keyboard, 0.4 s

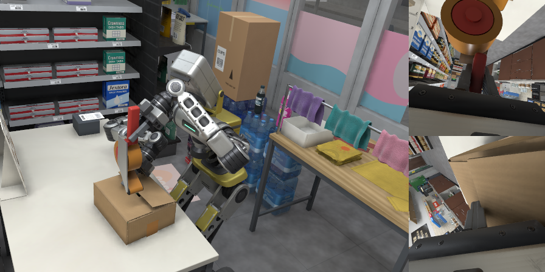R -201 836 1161, -49 56 -67, 48 81 34, 0. L -168 572 1052, -61 64 -46, 62 3 -78, 22. Base. Camera 956, 5 46 89, 99 -12 0

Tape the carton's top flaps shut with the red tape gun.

L> a52 f4 w54 k4 l3 x21
